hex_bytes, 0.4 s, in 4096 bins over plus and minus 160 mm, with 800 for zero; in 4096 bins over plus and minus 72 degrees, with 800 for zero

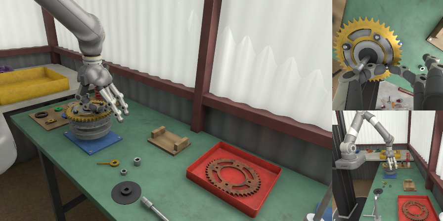R -235 362 719, 0 100 0, 97 0 -26, 6, tips 0 -17 158, 30 100 174, 0 13 160, -30 106 171. Base. Camera 1243, 2 44 90, 100 -5 0

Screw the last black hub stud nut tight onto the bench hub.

8008008007FA7FB767EA180077083280083A7E58008C084C8008377DD800800800
